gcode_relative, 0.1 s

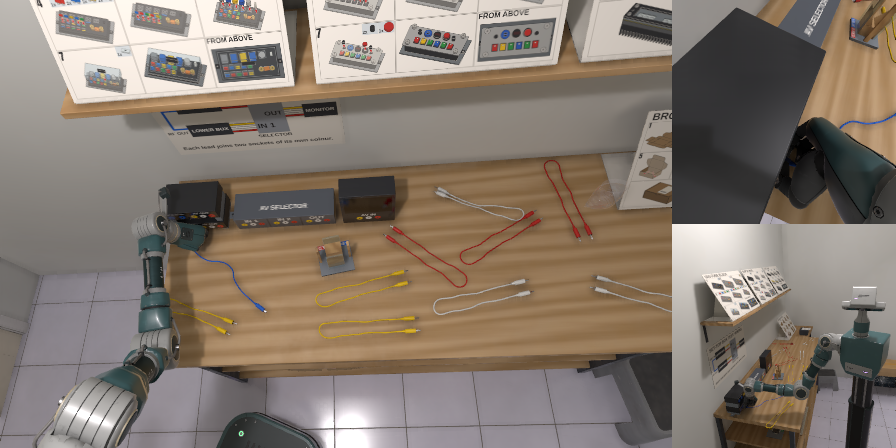R 355 -622 21, 47 -10 -88, -84 -34 -41, 0, tips 17 36 106, 19 55 108, 7 45 62, -10 43 56, -22 42 51. Base. Camera -384 -316 1276, 24 -35 -91, -92 -37 -10

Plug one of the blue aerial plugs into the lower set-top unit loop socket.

G91 G1 X-1.1 Y2.2 Z-0.5 A0.0 B0.0 C0.0 S0.6
M100 (thumb) -0.3 -2.4 2.0
M100 (index) -1.1 2.3 3.0
